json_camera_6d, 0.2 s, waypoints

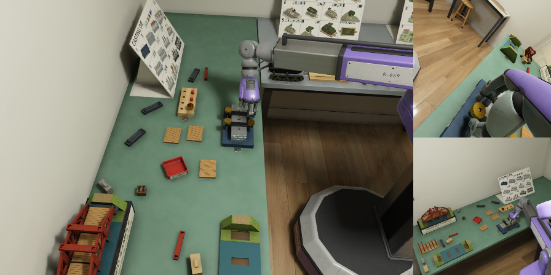R 172 -106 1296, -2 66 75, 4 75 -66, 30, tips 15 25 122, 24 70 123, 6 70 122, -8 32 78, -18 32 70. Base. Camera 975, 2 -66 -75
{"arm": {"position": [0.172, -0.106, 1.296], "rotation": [0.999, -0.012, 0.043, 0.038, 0.752, -0.658], "gripper": 0.030, "thumb": [0.015, 0.025, 0.122], "index": [0.024, 0.070, 0.123], "middle": [0.006, 0.070, 0.122], "ring": [-0.008, 0.032, 0.078], "little": [-0.018, 0.032, 0.070]}, "base": [0.000, 0.000, 0.000]}

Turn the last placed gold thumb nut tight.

{"arm": {"position": [0.172, -0.105, 1.295], "rotation": [0.999, -0.016, 0.042, 0.040, 0.749, -0.662], "gripper": 0.030, "thumb": [0.015, 0.025, 0.122], "index": [0.024, 0.071, 0.123], "middle": [0.006, 0.070, 0.122], "ring": [-0.009, 0.031, 0.077], "little": [-0.018, 0.032, 0.070]}, "base": [0.000, 0.000, 0.000]}
